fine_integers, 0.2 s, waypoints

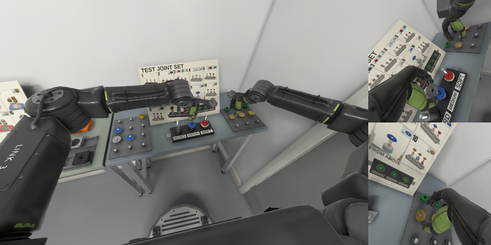R 543 -374 870, 0 -1 -100, 98 -18 0, 46, tips 15 16 124, 23 77 125, 6 78 125, -10 40 66, -21 39 60. L 497 -126 917, 0 0 -100, -86 51 0, 34, tips 15 -21 124, 24 -70 125, 6 -71 126, -10 -41 62, -21 -40 57. Base. Head -10 48. Camera 100 -16 1330, 66 -11 -75, -17 -98 0
54339,-37378,87006,24115,20023,-102,4642,1516,1589,12438,2339,7682,12541,596,7779,12501,-1016,4011,6581,-2104,3879,5982,49669,-12559,91676,15469,-27332,47,3432,1517,-2141,12423,2407,-7043,12504,650,-7102,12587,-955,-4089,6238,-2090,-4002,5677,0,0,0,-1743,8391

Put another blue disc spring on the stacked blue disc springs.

54310,-37321,87056,24066,20190,-74,4659,1527,1498,12442,2349,7746,12537,596,7808,12508,-1023,3998,6569,-2062,3886,5996,49866,-12594,91276,15463,-27332,41,2027,1518,-2478,12466,2384,-6870,12472,575,-6862,12429,-960,-4097,6206,-2060,-4003,5681,-8,-5,-1,-1786,8354
